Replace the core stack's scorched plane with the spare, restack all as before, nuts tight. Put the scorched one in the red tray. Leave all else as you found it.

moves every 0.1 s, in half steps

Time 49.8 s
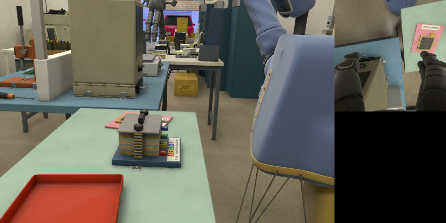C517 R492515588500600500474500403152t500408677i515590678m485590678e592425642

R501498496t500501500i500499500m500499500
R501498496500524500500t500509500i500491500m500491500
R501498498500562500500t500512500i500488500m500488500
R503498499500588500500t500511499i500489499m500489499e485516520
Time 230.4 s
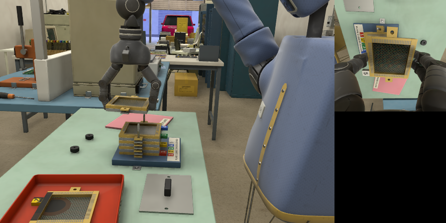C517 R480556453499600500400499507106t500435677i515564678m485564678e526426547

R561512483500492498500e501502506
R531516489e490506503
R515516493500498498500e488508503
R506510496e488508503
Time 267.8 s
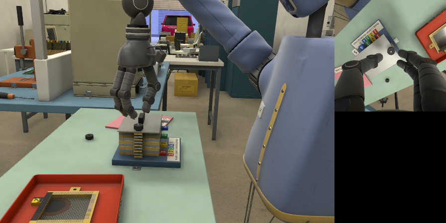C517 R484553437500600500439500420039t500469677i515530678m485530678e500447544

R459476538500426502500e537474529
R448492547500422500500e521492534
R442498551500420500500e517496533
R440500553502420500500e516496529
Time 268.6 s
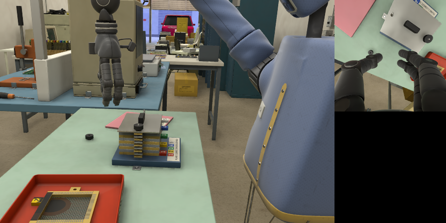C517 R460552459501600499547499412040t500468677i515531678m485531678e510442556

R442510551502418502500e509498511
R446520547502416502500e503500508
R451536542500412502500e497504506
R457554538500408502500e490510503
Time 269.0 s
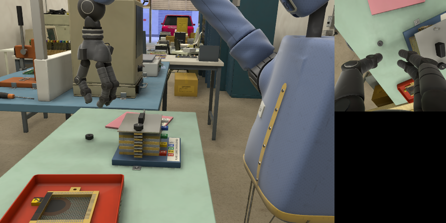C517 R448558469501600499590499456040t500468677i515531678m485531678e511441558

R463572533500404502500e482518500
R468582529500406504500e474524498
R476580520500420504500e459544512
R485572513500438502500e448566526
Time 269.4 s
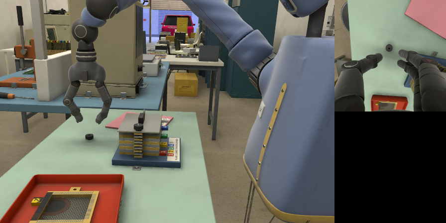C517 R442575474500600499599500516040t500468677i515531678m485531678e505446558

R493554509500464502500e458558524
R498532502e475534512
R502512498
R504504498
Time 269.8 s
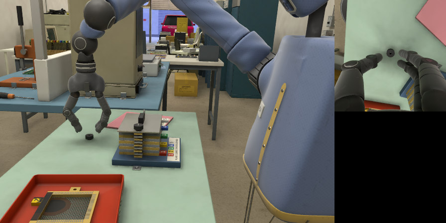C517 R441582475500600499596500526040t500468677i515531678m485531678e500454561

hold
hold
hold
R498506500502500500500i500499500m500499500
R494516503t500504499i500497499m500497499
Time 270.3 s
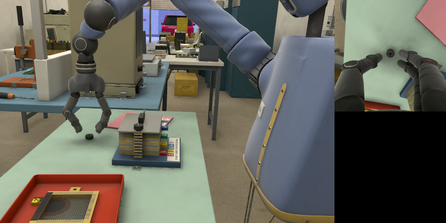C517 R441583475500600500596500526040t500468677i515531678m485531678e499455561

R496524500502500498500t500503500i500496500m500496500
R500526500t500502500i500498500m500498500
R502522498t500506499i500495499m500495499
R502516500t500501500i500499500m500499500
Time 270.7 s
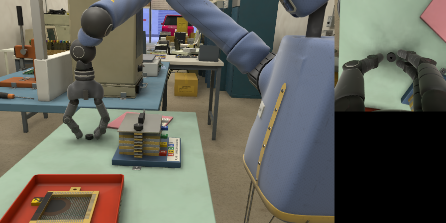C517 R440588476501600500596499526033t500472676i515527678m485527678e496458560

Rt500505499i500496499m500496499
Rt500500501i500499500m500500501
R502502498t500505499i500496499m500497499
Rt500509497i500493498m500493498
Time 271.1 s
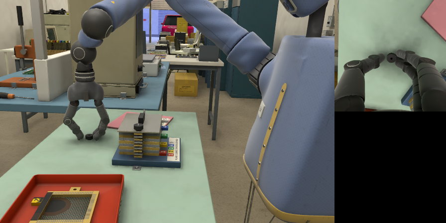C517 R440589476500600500596500526027t500475676i515524677m485525677e496458561

Rt500510497i500493498m500492498
Rt500508498i500494499m500494499
Rm500495499
Rt500505499i500495499m500494499
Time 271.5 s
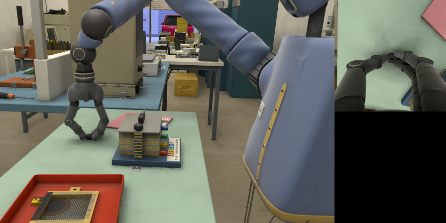C517 R440589476501600500596499526015t500482674i515519676m485520676e496458561

hold
R502498498t500505499i500495499m500494499
R502490498t500506499
R502478498500494502500t500506498i500495499m500494499
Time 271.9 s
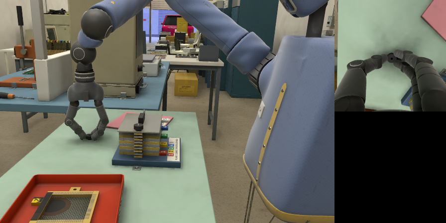C517 R440589476501600500596499526014t500482675i515518676m485519677e496458561

R506452497500468500500t500507498i500494499m500493499e526468494
R514428497500438500500m500493498e541448488
R525410492500414500500t500508497i500493498e555436487
R537404491500402500500m500492498e561434489
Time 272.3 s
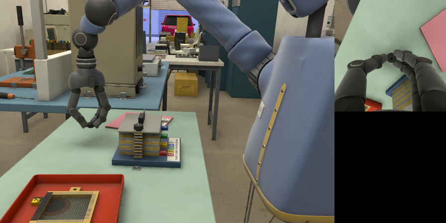C517 R443576475500600500579500561014t500482675i515518677m485519677e505448559

R545404492500396500500e567432490
R551408492500394500500e571434490
R563422487500392498500e572442492
R577440485502392498500e564454499
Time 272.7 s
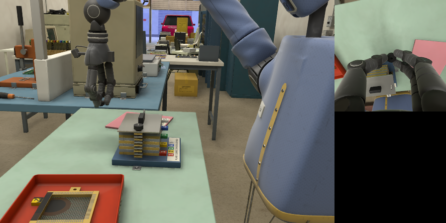C517 R453558474500600500515500599013t500482675i515518677m485518678e520434557

R591462482502392498500e529494534
R601478483500392498500e508516551
R605488485500392498500
R607490483500392498500
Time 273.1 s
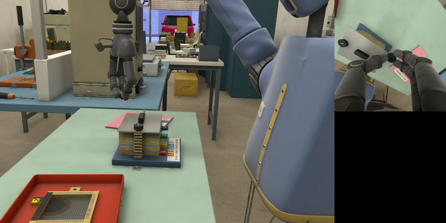C517 R473552471499600500441499581013t500482675i515517677m485518678e527432564

R591504482502400498500
R565522486502410498500e512494503
R535530491500436496500e498502500
R516528495500462496500
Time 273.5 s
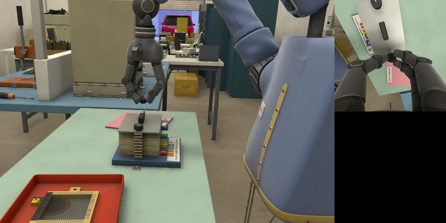C517 R487555469500600501405499530013t500482675i515517677m485518678e532429564

R504518498500482498500
R502508500
hold
R504498498
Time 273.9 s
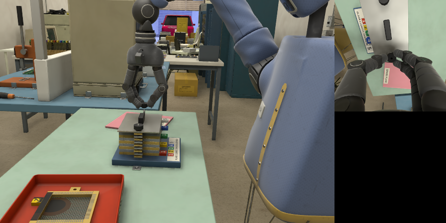C517 R488558469500600501403500523013t500482675i515517677m485518678e530430564

R502498498500500500500
hold
R502498498
R502502496498500500500
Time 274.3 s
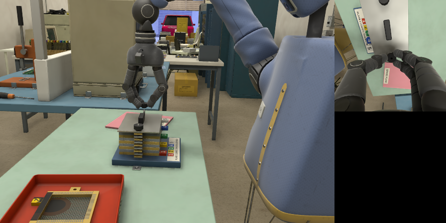C517 R488558469501600501403500522013t500482675i515517677m485518678e530430564

R501506494
R502508496498500502500
R504506498
R504506498
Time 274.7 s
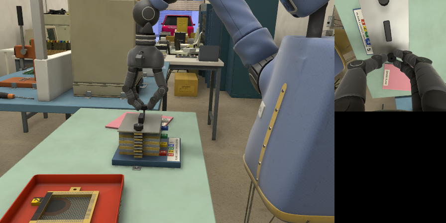C517 R488560468500600499403500522013t500482675i515517677m485518678e529431565

R502506498
hold
hold
hold
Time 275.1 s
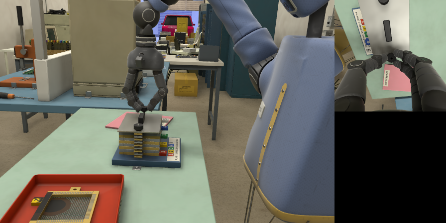C517 R488561468500600499403500522013t500482675i515517677m485518678e528432565

R502504498
R502510498t500509497i500493498m500491496
R502512498
R502508498500504500500
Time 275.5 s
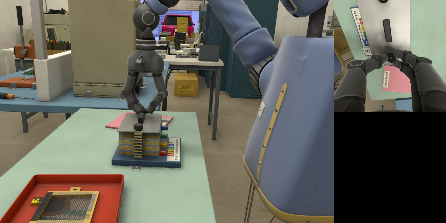C517 R488563468500600499403500523013t500482675i515517677m485518677e527432565

R502504498500522500500
R502500498500544500500e494506504
R500498498500570500500
R500498496500588500500i500495499m500493498e489510507
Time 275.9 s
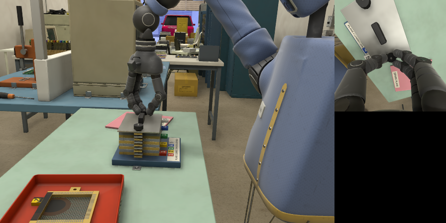C517 R487564468500600499418500557013t500481675i515517677m485517677e526433565

R500498496500598500500
R500498496500600500500e489512507
R500498498500598500500
R500498498500598500500t500508497i500496498m500494498e489512509
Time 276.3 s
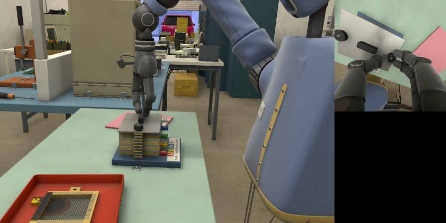C517 R487564468500600500475500597013t500481676i515517678m485517677e523436566

R498498498500600500500t500507498i500497499
R500498498500600500500t500506498m500495499e487514511
R500498500498598500500i500497499e491514511
R500498500498598500500t500506498i500498499m500496498
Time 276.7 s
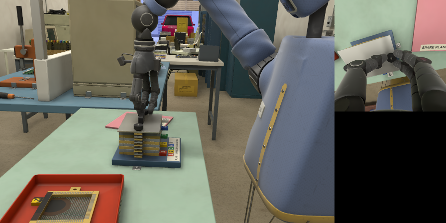C517 R486564468500600499537501593014t500481676i515517677m485518678e521438567

R500498500500600500500t500505498m500496498e489514509
R500498500500600498500
R500498500500598498500t500506498e491512507
R500498500500598500500t500507497i500496499m500494498
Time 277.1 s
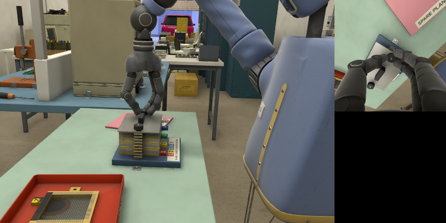C517 R486564468500600499592500538014t500482676i515518677m485519677e519441569

R502498500500598500500t500508497e491510507
R502498500500600500500i500495498m500493498
R502498500500600500500e491514511
R502498500500598500500
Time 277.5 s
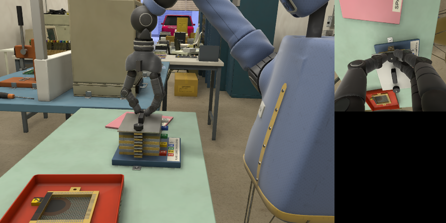C517 R486564469500600499597500476013t500482675i515518677m485518677e517443571

R504496500500598500500e493512511
R504498500500600500500
R504498500500600500500e493512511
R504498500500598498500
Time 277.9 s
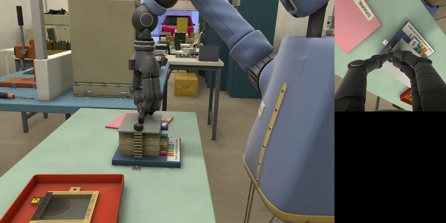C517 R486564469500600499550500414013t500482675i515518677m485518677e515445572

R504498498500598500500e493510509
R504498498500598500500
R504498498500600500500e495510506
R502498498500600500500
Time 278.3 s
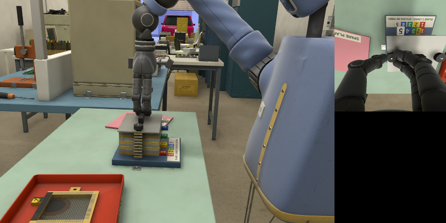C517 R487564469500600499482499402013t500482675i515518677m485518677e514447573

R504496498500600500500e493510507
R502498496500598500500
R502498496500590500500e492510505
R502498496500574500500
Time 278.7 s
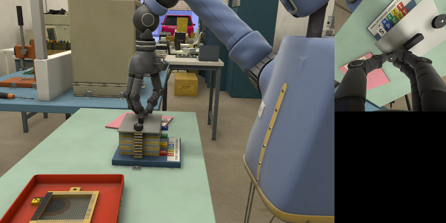C517 R487564469500600499425499434013t500482675i515517677m485518677e512449574

R502496498500552500500t500504499i500498500m500497499
R500496498500526500500t500501500i500499500m500499500
Rt500499500i500501500m500502500e502498504
Rt500498500i500503500m500503500
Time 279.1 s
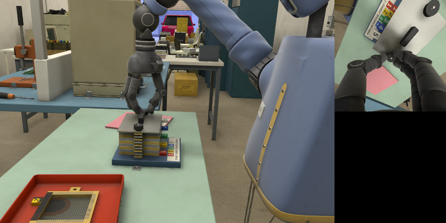C517 R487564469500600499414500448016t500480676i515518678m485519678e512450574

Rt500497500i500504500m500504500
hold
hold
Rt500498500i500502500m500502500
R504494498t500498500
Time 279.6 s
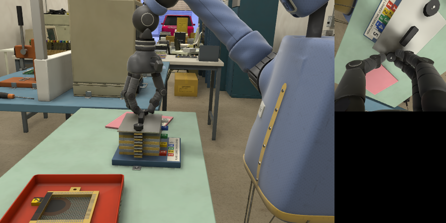C517 R487564469500600499415500448023t500477676i515522678m485523678e512449574

R502488496t500498500i500502500
R500486496500490500500
R500490498500468500500t500499500
R502494500500442500500e508496503
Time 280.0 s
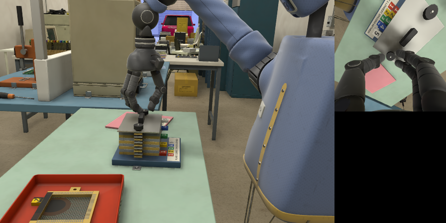C517 R487562469500600499420499440026t500475676i515524678m485524678e513448574

R502494500500418500500
R502494498500406500500e510490499
R500496498502402502500
R500498498502400502500e508492497
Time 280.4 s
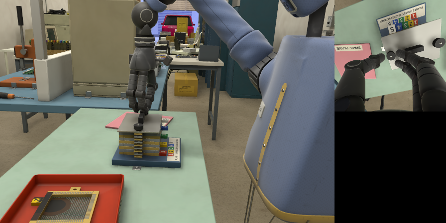C517 R487561469500600499471499404026t500475676i515524678m485524678e515446573

R502498498500400500500
R502498498500400500500e510494501
R500498498500400502500
R502498496500400502500e510490495
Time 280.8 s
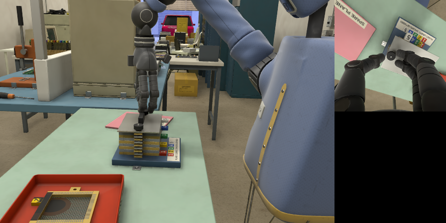C517 R487561469500600499542499409027t500475676i515524678m485524678e517444572

R502498498500400500500
R502496498502400500500e508490497
R500498498500400502500
R502498496500400502500e510490495
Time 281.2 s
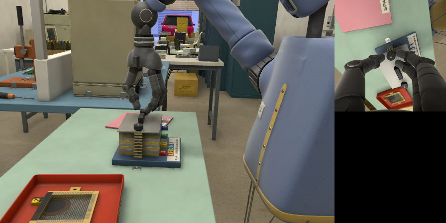C517 R486561469500600499592500460027t500475676i515524678m485524678e518442571

R502498498500400502500
R502496496502400502500e510488495
R502498496502400500500
R502498496500400500500e510490495
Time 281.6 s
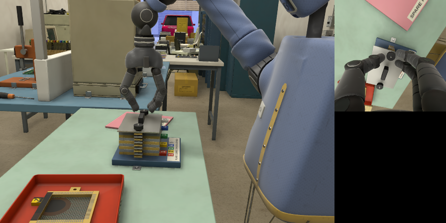C517 R486561468500600500595500531027t500475676i515524678m485524678e520440569

R502498498500400500500
R504496498500400502500e512490497
R504498498500400502500
R504498498500400500500e510490497
